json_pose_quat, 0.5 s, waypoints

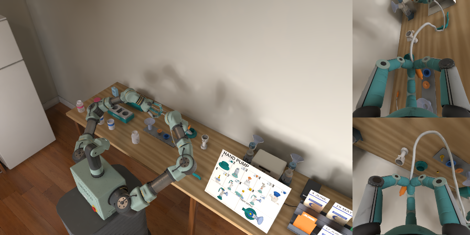R 612 -85 259, 54 5 -84, -9 100 1, 0, tips 0 -13 132, 6 2 135, -5 2 134. L 600 134 275, 48 -69 -54, -86 -50 -12, 0, tips 0 13 132, 6 -1 134, -4 -3 134. Base. Camera -306 -902 1468, 53 52 -67, 71 -70 1
{"right": {"position": [0.612, -0.085, 0.259], "rotation": [0.281, -0.040, 0.959, 0.015], "gripper": 0.000, "thumb": [0.000, -0.013, 0.132], "index": [0.006, 0.002, 0.135], "middle": [-0.005, 0.002, 0.134]}, "left": {"position": [0.600, 0.134, 0.275], "rotation": [0.190, 0.746, -0.461, 0.441], "gripper": 0.000, "thumb": [0.000, 0.013, 0.132], "index": [0.006, -0.001, 0.134], "middle": [-0.004, -0.003, 0.134]}, "base": [0.000, 0.000, 0.000]}

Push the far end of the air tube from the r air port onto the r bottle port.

{"right": {"position": [0.611, -0.083, 0.275], "rotation": [0.276, -0.040, 0.960, 0.016], "gripper": 0.006, "thumb": [0.000, -0.001, 0.123], "index": [-0.013, -0.008, 0.116], "middle": [0.014, -0.009, 0.116]}, "left": {"position": [0.620, 0.139, 0.316], "rotation": [0.242, 0.719, -0.404, 0.511], "gripper": 0.006, "thumb": [0.000, 0.001, 0.124], "index": [-0.014, 0.008, 0.117], "middle": [0.014, 0.008, 0.116]}}
